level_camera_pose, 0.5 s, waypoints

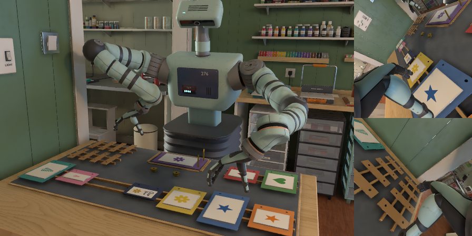R -201 392 1286, -4 100 2, -93 -4 37, 81, tips 12 -25 94, 18 104 95, 4 104 96. L 151 394 805, -6 100 -7, 93 3 -38, 81, tips 13 10 103, 18 -89 104, 3 -90 105. Base. Camera 1267, 0 24 97, 100 -2 0
R450598572496600502407496537081t500500500i500500500m500500500 L538599451494600493593503462081t500500500i500500500m500500500 B500500500

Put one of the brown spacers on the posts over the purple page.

R449598572497600502407496537081i500499500m500500501 L536598452494600493593503462081
